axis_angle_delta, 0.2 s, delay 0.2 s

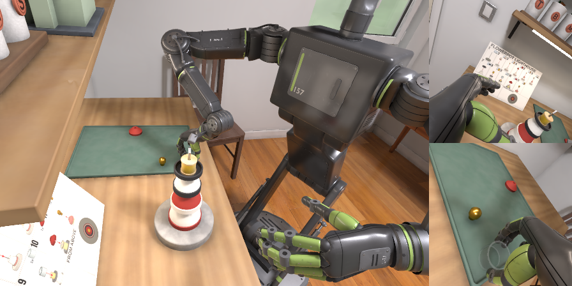R 325 -264 38, 0 -1 -100, 17 -99 1, 44, tips 15 14 124, 24 73 125, 7 73 125, -10 40 63, -21 40 56. L 475 199 307, -1 -93 -38, -100 1 0, 96, tips 15 12 123, 21 -106 124, 4 -106 125, -13 -107 122, -28 -104 102. Base. Camera 756 286 625, -57 -57 -59, -76 64 12

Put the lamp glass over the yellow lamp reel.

right position: 1.2 0.8 5.5; rotation: -0.01 0.00 1.00 9.5; gripper: 2.9; thumb: 0.1 1.5 -0.2; index: -0.1 -0.7 -0.1; middle: -0.1 -0.8 -0.2; ring: 0.0 0.0 -0.4; little: 0.1 0.1 -0.3
left position: 0.0 0.0 0.0
base: 0.0 0.0 0.0
